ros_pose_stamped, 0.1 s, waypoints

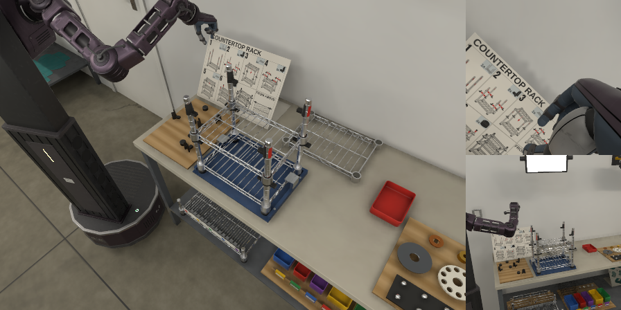R 201 -636 395, 7 -12 -99, 90 -43 11, 14, tips 13 21 104, 13 58 105, 6 37 62, -9 33 56, -18 33 50. Base. Camera -734 -1002 934, 61 21 -76, 25 -97 -6
pose: {position: {x: 0.2013, y: -0.6361, z: 0.3952}, orientation: {x: 0.844, y: 0.532, z: -0.003, w: 0.067}}
gripper: {position: 0.0139}
thumb: {thumb_x: 0.0129, thumb_y: 0.0208, thumb_z: 0.1045}
index: {index_x: 0.0126, index_y: 0.0578, index_z: 0.1053}
middle: {middle_x: 0.0056, middle_y: 0.0369, middle_z: 0.0617}
ring: {ring_x: -0.0086, ring_y: 0.0334, ring_z: 0.0558}
little: {little_x: -0.0183, little_y: 0.0330, little_z: 0.0496}
base: {forward: 0.0000, left: 0.0000, turn_left: 0.000}

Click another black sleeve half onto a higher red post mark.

pose: {position: {x: 0.2000, y: -0.6363, z: 0.3817}, orientation: {x: 0.844, y: 0.532, z: -0.003, w: 0.067}}
gripper: {position: 0.0142}
thumb: {thumb_x: 0.0135, thumb_y: 0.0205, thumb_z: 0.1045}
index: {index_x: 0.0132, index_y: 0.0578, index_z: 0.1053}
middle: {middle_x: 0.0055, middle_y: 0.0371, middle_z: 0.0609}
ring: {ring_x: -0.0087, ring_y: 0.0341, ring_z: 0.0549}
little: {little_x: -0.0181, little_y: 0.0330, little_z: 0.0497}
base: {forward: 0.0007, left: 0.0004, turn_left: 0.000}
